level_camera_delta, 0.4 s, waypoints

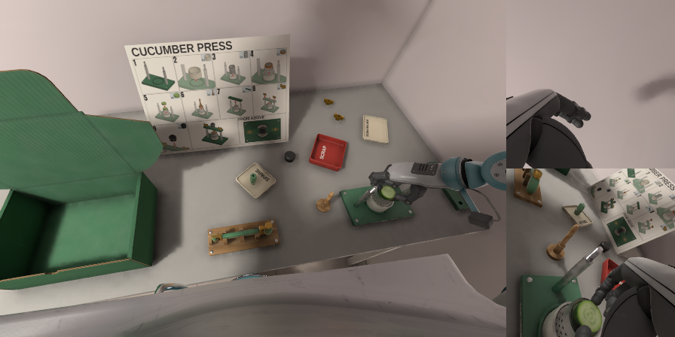R 336 497 232, 0 100 0, -81 0 59, 18, tips 17 24 107, 17 68 108, 6 45 65. L -124 -40 443, 5 90 43, -11 44 -89, 96, tips 15 12 123, 21 -106 124, 4 -106 125. Base. Camera 561, 0 85 52, 100 0 0

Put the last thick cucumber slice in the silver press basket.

R500500500500500500504t500497500i500503500m500499500 L500500500 B500500500
